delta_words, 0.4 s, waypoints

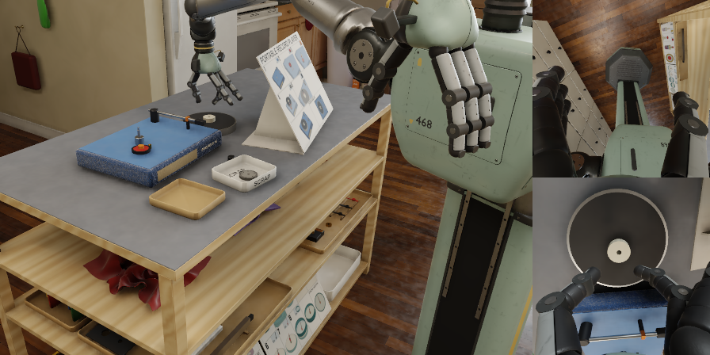R -169 477 1478, 5 100 -3, 90 -6 -44, 40, tips 0 -35 145, 23 102 130, 0 23 145, -23 98 134. L 182 193 549, 0 100 0, -58 0 82, 126, tips 0 76 145, 23 -74 147, 0 -74 147, -23 -74 147. Camera 573, 1 45 89, 100 -3 0

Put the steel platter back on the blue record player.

R right 1 down 21 away 5 tipaway 0 open 6t500501500i500501500m500508502r500505496 L right 0 tipaway 0
